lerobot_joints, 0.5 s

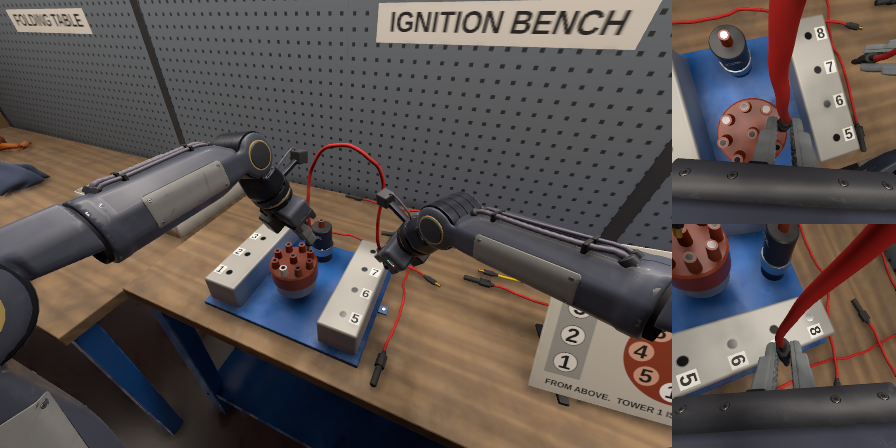R joints -2 9 23 103 -26 40 -21, 499 -98 1025, 54 27 -79, 72 -63 28, 13. L joints -11 20 15 79 -11 68 -17, 508 67 1066, 25 -35 -90, -68 -72 9, 14. Torso joints 405. Base. Camera 59 1 1433, 80 1 -60, 1 -100 0
{"right_j1.pos": -1.5, "right_j2.pos": 9.3, "right_j3.pos": 22.6, "right_j4.pos": 103.4, "right_j5.pos": -26.4, "right_j6.pos": 40.2, "right_j7.pos": -20.8, "right_grip.pos": 12, "left_j1.pos": -11.4, "left_j2.pos": 19.9, "left_j3.pos": 15.1, "left_j4.pos": 78.8, "left_j5.pos": -11.0, "left_j6.pos": 68.4, "left_j7.pos": -17.0, "left_grip.pos": 13, "t1.pos": 404.7, "forward.pos": 0.0, "left.pos": 0.0, "turn_left.pos": 0.0}

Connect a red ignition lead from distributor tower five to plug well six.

{"right_j1.pos": -7.9, "right_j2.pos": 5.3, "right_j3.pos": 22.2, "right_j4.pos": 111.5, "right_j5.pos": -30.3, "right_j6.pos": 32.2, "right_j7.pos": 9.9, "right_grip.pos": 0, "left_j1.pos": -3.2, "left_j2.pos": 19.5, "left_j3.pos": 16.4, "left_j4.pos": 78.1, "left_j5.pos": -5.9, "left_j6.pos": 61.1, "left_j7.pos": -33.1, "left_grip.pos": 0, "t1.pos": 404.6, "forward.pos": 0.0, "left.pos": -0.1, "turn_left.pos": 0.0}
